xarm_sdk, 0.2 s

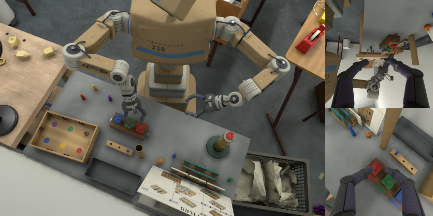R 479 -150 934, 53 20 -83, 39 -92 4, 27, tips 0 -22 146, 0 21 147. L 394 100 981, -1 -86 -52, 100 -1 0, 48, tips 0 32 146, 0 -32 146. Base. Camera 845 -23 2100, -36 0 -93, -5 100 2
right.set_servo_cartesian([479.3, -149.7, 934.3, 177.6, -34.3, 24.6])
right.set_gripper_position(180)
right.move_thumb(0.0, -21.8, 146.1)
right.move_index(0.0, 21.4, 146.8)
left.set_servo_cartesian([393.5, 99.6, 981.3, -179.9, 59.0, 89.8])
left.set_gripper_position(323)
left.move_thumb(0.0, 32.4, 145.7)
left.move_index(0.0, -32.1, 146.2)
base.move(0.0, 0.0, 0.0)

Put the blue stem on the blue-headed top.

right.set_servo_cartesian([515.6, -172.4, 941.1, 178.7, -34.0, 17.9])
right.set_gripper_position(179)
right.move_thumb(0.0, -21.6, 146.1)
right.move_index(0.0, 21.8, 146.9)
left.set_servo_cartesian([393.7, 99.8, 981.2, -179.8, 58.9, 89.8])
left.set_gripper_position(325)
left.move_thumb(0.0, 33.1, 145.8)
left.move_index(0.0, -32.4, 146.2)
